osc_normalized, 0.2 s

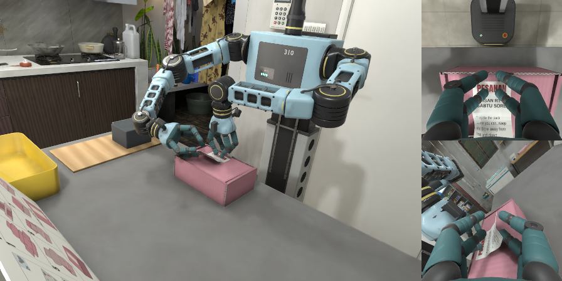R 483 -36 953, -23 97 -11, 74 10 -67, 21, tips 18 -19 131, 19 19 131, -19 20 131, -19 -18 131. L 380 -12 916, -16 0 -99, 1 100 0, 11, tips 18 14 131, 19 -14 131, -19 -13 131, -19 14 131. Base. Camera 1070 519 1334, -70 -59 -40, -67 74 8

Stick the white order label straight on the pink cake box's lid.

[0.000, 0.000, 0.000, 0.000, 0.000, 0.000, 0.65, 0.000, 0.006, 0.000, 0.000, -0.006, -0.001, 0.000, -0.011, 0.002, 0.000, 0.000, 0.000, 0.000, 0.000, 0.000, 0.000, 0.000, 0.000, 0.79, 0.000, 0.000, 0.000, 0.000, 0.000, 0.000, 0.000, -0.006, -0.005, 0.000, 0.000, 0.000, 0.000, 0.000, 0.000]
